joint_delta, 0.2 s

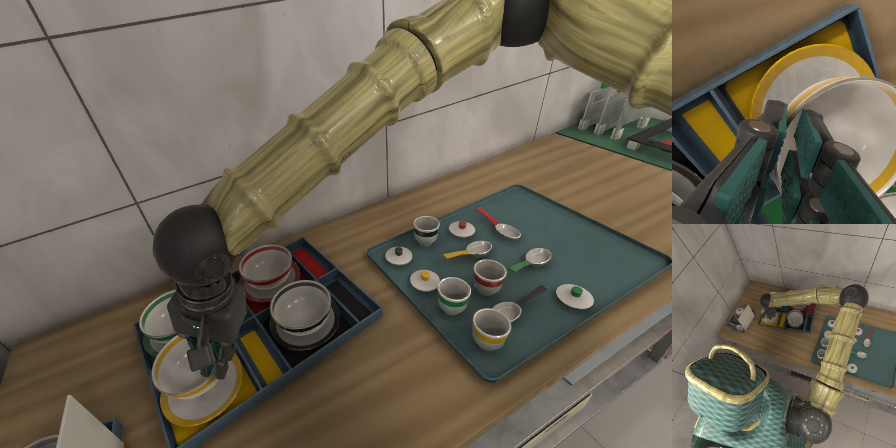R joints 107 14 67 106 90 59 -44, 676 160 108, 18 15 -97, 69 69 23, 10. Torso joints 674. Base. Camera 299 162 559, 68 -43 -59, -60 -79 -11

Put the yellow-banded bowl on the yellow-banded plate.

R495507499508486485509491 B500500500
